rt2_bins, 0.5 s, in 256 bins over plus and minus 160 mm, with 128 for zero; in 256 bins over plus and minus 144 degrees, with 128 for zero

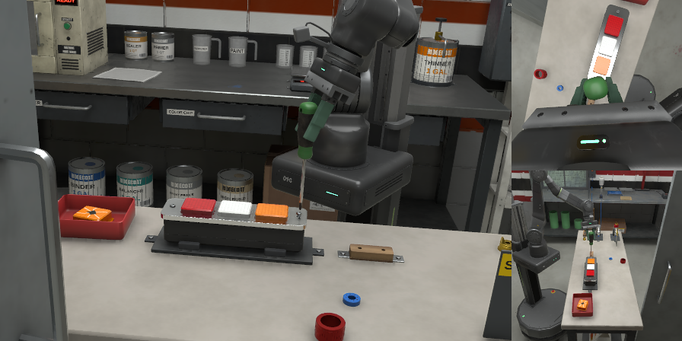R 461 157 242, 32 -24 -92, -58 -81 1, 33. Base. Camera 1318 695 546, -75 -56 -36, -62 79 5

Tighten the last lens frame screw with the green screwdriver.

0 127 126 128 128 128 172 202 128 128 128
